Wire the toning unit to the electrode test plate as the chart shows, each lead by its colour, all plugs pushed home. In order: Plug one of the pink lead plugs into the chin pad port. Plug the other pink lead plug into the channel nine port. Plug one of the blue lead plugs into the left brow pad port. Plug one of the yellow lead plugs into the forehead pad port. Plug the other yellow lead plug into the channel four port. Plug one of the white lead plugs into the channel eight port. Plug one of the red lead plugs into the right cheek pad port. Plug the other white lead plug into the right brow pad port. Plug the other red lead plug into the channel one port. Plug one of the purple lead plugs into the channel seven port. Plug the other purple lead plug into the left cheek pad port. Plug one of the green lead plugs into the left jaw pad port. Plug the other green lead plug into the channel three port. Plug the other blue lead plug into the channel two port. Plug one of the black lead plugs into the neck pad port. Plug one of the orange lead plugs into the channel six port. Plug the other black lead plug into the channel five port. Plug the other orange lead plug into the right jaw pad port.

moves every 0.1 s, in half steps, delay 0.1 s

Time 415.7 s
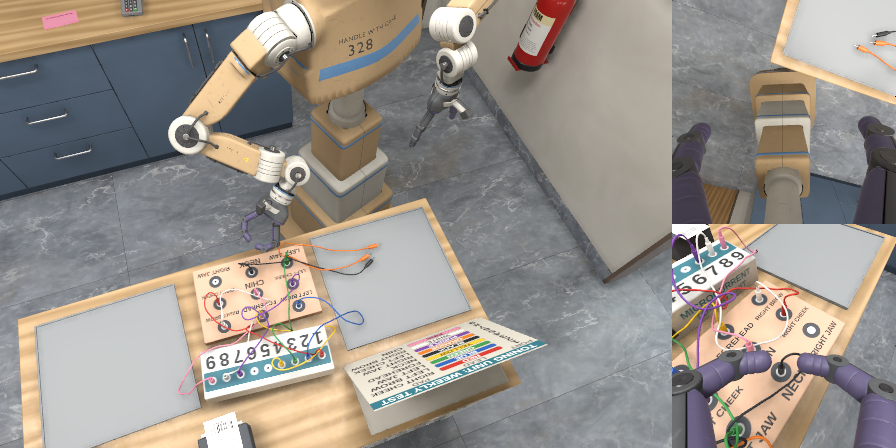C561 R456785388451563440423500563020t500482630i500518630e422729437 L574741453500600500423500436126t500575646i500426647e600660500

R498486501502500499500
hold
R499496503
hold
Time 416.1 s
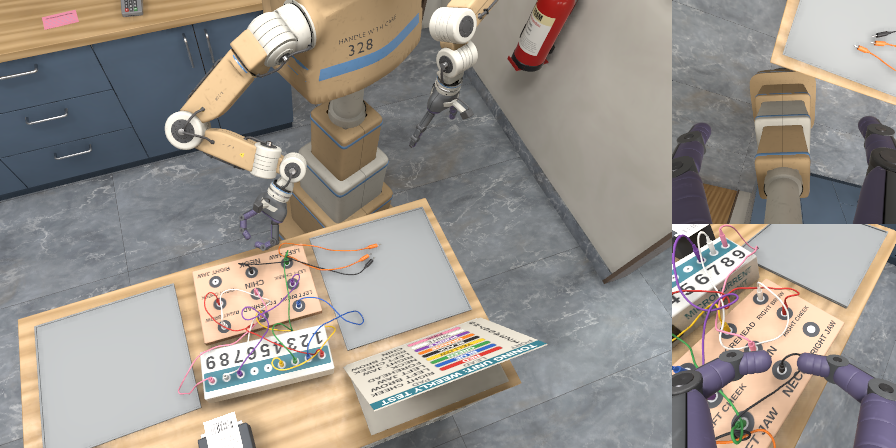C561 R456783388452565441423500563020t500482630i500518630e420729441 L575741453500600500423500436126t500575646i500426647e600660500

B498499504
B493496512
B488493521
B484491530
